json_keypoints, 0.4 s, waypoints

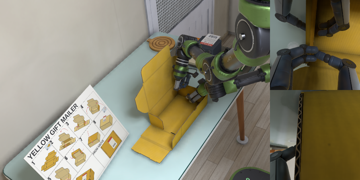R 475 -121 32, 71 1 -70, 0 100 2, 20, tips 0 -20 129, 12 18 131, -12 18 131. L 515 -113 72, 3 -9 -100, 4 100 -9, 0, tips 0 7 127, 12 -2 125, -12 -2 126. Base. Camera -85 919 1114, 50 -57 -65, -82 -56 -14
{"right": {"points": [389.6, -122.4, 116.2, 475.3, -140.9, 31.9, 475.2, -100.4, 32.5], "thumb": [0.0, -19.6, 129.4], "index": [11.5, 18.1, 130.9], "middle": [-11.5, 17.8, 130.9]}, "left": {"points": [510.7, -102.1, 191.9, 515.3, -102.8, 71.5, 514.5, -122.7, 73.3], "thumb": [0.0, 7.0, 126.7], "index": [11.5, -2.0, 125.2], "middle": [-11.5, -2.3, 126.4]}, "base": [0.0, 0.0, 0.000]}

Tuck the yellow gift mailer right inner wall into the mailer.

{"right": {"points": [392.3, -123.0, 114.8, 477.8, -141.3, 30.2, 477.7, -101.2, 30.9], "thumb": [0.0, -19.0, 129.1], "index": [11.5, 18.4, 131.0], "middle": [-11.5, 17.7, 131.0]}, "left": {"points": [509.9, -103.2, 186.7, 513.7, -101.7, 66.4, 513.0, -121.6, 67.8], "thumb": [0.0, 6.0, 126.7], "index": [11.5, -6.0, 130.2], "middle": [-11.5, -5.3, 130.3]}}
